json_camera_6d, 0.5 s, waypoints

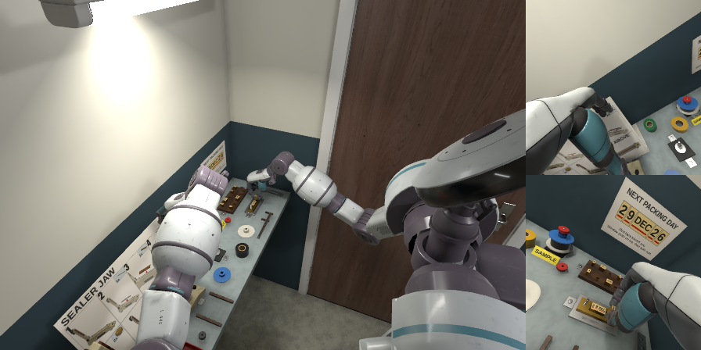R -34 98 1471, -4 79 61, -88 -32 34, 0, tips 21 44 153, 24 72 155, 9 55 79. L -251 166 992, -1 80 60, 94 21 -26, 119, tips 21 13 152, 30 -130 154, 6 -130 154. Base. Camera 1884, 1 -80 -60
{"right": {"position": [-0.034, 0.098, 1.471], "rotation": [-0.465, 0.530, -0.709, -0.884, -0.315, 0.345], "gripper": 0.000, "thumb": [0.021, 0.044, 0.153], "index": [0.024, 0.072, 0.155], "middle": [0.009, 0.055, 0.079]}, "left": {"position": [-0.251, 0.166, 0.992], "rotation": [0.337, -0.563, 0.754, 0.941, 0.212, -0.262], "gripper": 0.119, "thumb": [0.021, 0.013, 0.152], "index": [0.030, -0.130, 0.154], "middle": [0.006, -0.130, 0.154]}, "base": [0.000, 0.000, 0.000]}

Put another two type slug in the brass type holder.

{"right": {"position": [-0.034, 0.102, 1.473], "rotation": [-0.486, 0.530, -0.695, -0.872, -0.343, 0.348], "gripper": 0.000, "thumb": [0.022, 0.056, 0.149], "index": [0.026, 0.059, 0.151], "middle": [0.009, 0.055, 0.079]}, "left": {"position": [-0.252, 0.167, 0.993], "rotation": [0.337, -0.564, 0.754, 0.941, 0.212, -0.263], "gripper": 0.119, "thumb": [0.021, 0.013, 0.152], "index": [0.030, -0.130, 0.154], "middle": [0.006, -0.130, 0.154]}, "base": [0.000, 0.000, 0.000]}
